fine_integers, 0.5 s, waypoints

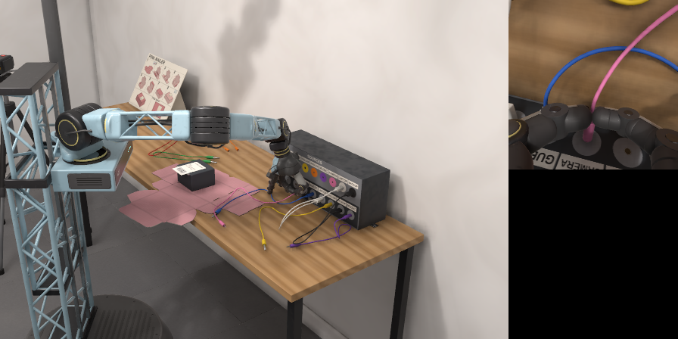R 792 165 38, 30 4 -95, -64 75 -17, 0, tips 0 -14 158, 30 115 165, 0 8 160, -30 112 167. Base. Camera 613 -1929 1112, 1 91 -42, 100 -1 0
79228,16534,3807,-10172,26532,-1024,0,0,-1354,15795,3034,11516,16494,0,847,16042,-3034,11183,16676,0,0,0

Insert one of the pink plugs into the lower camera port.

80240,17723,3807,-10188,26484,-1048,0,0,-933,15578,3034,11718,16303,0,267,15725,-3034,11595,16372,-19,0,-9
